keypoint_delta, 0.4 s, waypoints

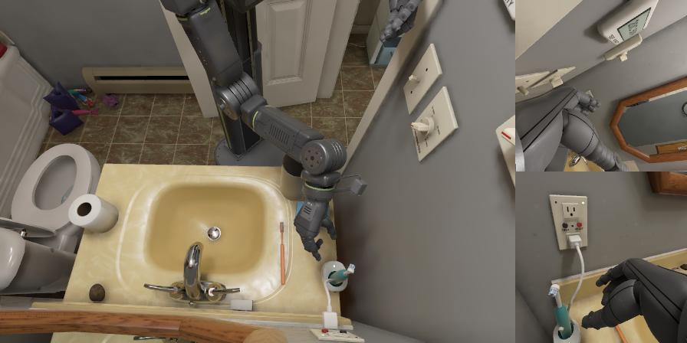R 115 633 107, 41 81 -41, -71 0 -70, 32, tips 12 12 107, 19 71 108, 5 42 93, -8 34 55, -18 33 50. L 161 275 397, -83 -10 -55, -48 -37 79, 81, tips 13 10 103, 18 -89 104, 3 -89 105, -11 -90 102, -24 -88 86. Camera 1641, -5 91 41, 100 5 0

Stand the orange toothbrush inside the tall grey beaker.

R500500500520500520480500480t500478497i494518496m501494471l500500499 L500500500
